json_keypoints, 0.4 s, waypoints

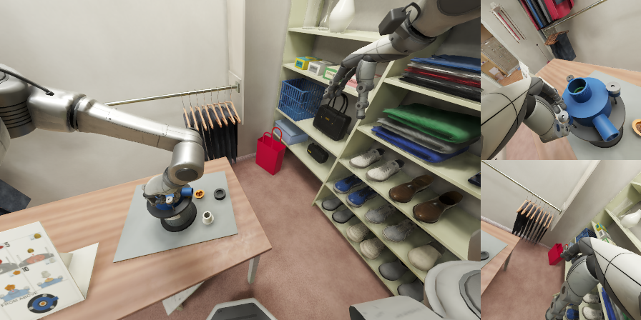R 499 -326 527, 0 0 -100, 100 0 0, 104, tips 9 -10 133, 25 112 135, 7 113 135, -11 113 131. L 477 187 231, 8 3 -100, -11 -99 -4, 28, tips 15 -29 134, 26 -73 135, 7 -74 135, -11 -44 68. Base. Camera 138 -14 698, 73 -10 -68, -13 -99 0
{"right": {"points": [498.9, -325.8, 647.1, 436.8, -325.5, 527.2, 560.5, -325.6, 527.0], "thumb": [8.8, -10.0, 133.1], "index": [24.9, 112.2, 134.9], "middle": [6.5, 112.7, 135.3], "ring": [-11.4, 113.1, 131.3]}, "left": {"points": [467.7, 183.1, 350.5, 474.5, 163.0, 229.9, 479.8, 211.2, 231.9], "thumb": [15.0, -28.8, 133.5], "index": [25.8, -73.2, 135.3], "middle": [7.0, -73.9, 135.3], "ring": [-10.8, -44.2, 68.3]}, "base": [0.0, 0.0, 0.000]}

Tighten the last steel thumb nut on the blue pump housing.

{"right": {"points": [499.5, -324.7, 646.9, 437.5, -324.5, 527.0, 561.2, -324.5, 526.8]}, "left": {"points": [469.1, 185.0, 349.8, 494.8, 171.1, 230.9, 461.5, 207.0, 229.5], "thumb": [15.0, -27.8, 134.5], "index": [25.8, -72.3, 135.0], "middle": [7.1, -74.6, 135.5], "ring": [-10.8, -43.1, 70.2]}, "base": [-0.1, -0.2, 0.000]}
